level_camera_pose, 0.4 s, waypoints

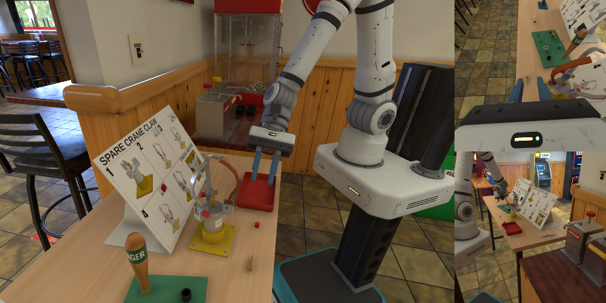R 88 320 476, -25 67 -70, -97 -13 22, 29. Base. Camera 1423, 1 46 89, 100 -1 0
R522580369475567430403487522029 B500500500

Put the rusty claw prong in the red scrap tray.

R511577376473557422404485522029
